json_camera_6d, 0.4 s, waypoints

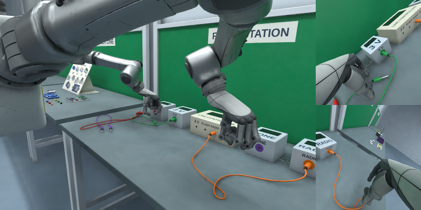R 203 107 562, 4 96 28, 62 20 -76, 9, tips 17 33 122, 18 69 124, 6 47 80, -11 43 71. L -30 50 1116, 2 98 20, -89 11 -44, 10, tips 17 -32 122, 18 -69 124, 7 -47 80, -11 -43 71. Base. Camera 376, 0 -97 -25
{"right": {"position": [0.203, 0.107, 0.562], "rotation": [0.782, -0.205, 0.589, 0.622, 0.196, -0.758], "gripper": 0.009, "thumb": [0.017, 0.033, 0.122], "index": [0.018, 0.069, 0.124], "middle": [0.006, 0.047, 0.080], "ring": [-0.011, 0.043, 0.071]}, "left": {"position": [-0.030, 0.050, 1.116], "rotation": [0.453, 0.174, -0.875, -0.892, 0.107, -0.440], "gripper": 0.010, "thumb": [0.017, -0.032, 0.122], "index": [0.018, -0.069, 0.124], "middle": [0.007, -0.047, 0.080], "ring": [-0.011, -0.043, 0.071]}, "base": [0.000, 0.000, 0.000]}

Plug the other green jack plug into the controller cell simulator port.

{"right": {"position": [0.203, 0.106, 0.562], "rotation": [0.782, -0.204, 0.589, 0.622, 0.197, -0.758], "gripper": 0.009, "thumb": [0.017, 0.033, 0.122], "index": [0.018, 0.068, 0.123], "middle": [0.006, 0.047, 0.080], "ring": [-0.011, 0.043, 0.070]}, "left": {"position": [-0.019, 0.097, 1.124], "rotation": [0.400, 0.181, -0.898, -0.916, 0.094, -0.389], "gripper": 0.009, "thumb": [0.017, -0.033, 0.122], "index": [0.018, -0.069, 0.124], "middle": [0.007, -0.047, 0.081], "ring": [-0.011, -0.043, 0.072]}, "base": [0.000, 0.000, 0.000]}
